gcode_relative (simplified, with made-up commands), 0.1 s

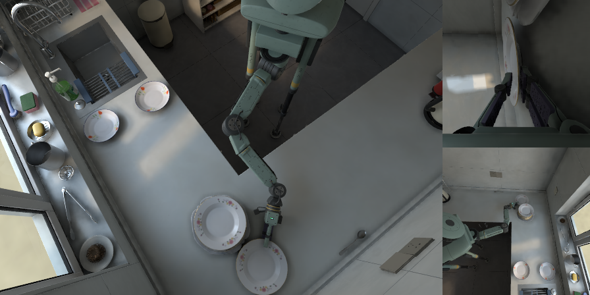R 1000 261 827, 96 14 -25, -25 -3 -97, 15. Base. Camera 1016 108 2053, -28 -16 -95, -38 92 -5

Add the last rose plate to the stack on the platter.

G91 G1 X0.0 Y0.0 Z0.0 A0.0 B0.0 C0.0 S0.0
